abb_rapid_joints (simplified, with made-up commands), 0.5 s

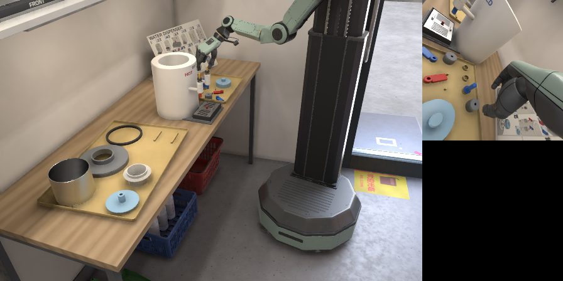R joints 105 28 64 43 -74 -89, 64 -644 913, 3 -26 -96, 90 -41 14, 31, tips 19 21 149, 20 90 150, 8 53 89, -13 48 79. Torso joints 772. Base. Camera 1676 371 1683, -71 -44 -55, -50 86 -4
MoveAbsJ [104.5,28.1,64.3,43.5,-74.1,-89.0], v10, fine, tool0;
g_MoveTo 31.3;
Set_thumb [19.2,20.9,148.8];
Set_index [19.7,90.0,150.1];
Set_middle [7.7,52.6,88.7];
Set_ring [-13.2,48.5,79.0];
Set_torso [771.6];
Set_base [0.0,0.0,0.0];

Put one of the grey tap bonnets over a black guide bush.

MoveAbsJ [105.8,33.7,45.9,48.5,-70.2,-105.3], v150, fine, tool0;
g_MoveTo 33.3;
Set_thumb [19.2,19.9,148.8];
Set_index [19.7,92.0,150.1];
Set_middle [8.5,52.7,88.9];
Set_ring [-13.2,48.5,80.0];
Set_base [-0.2,0.0,0.0];
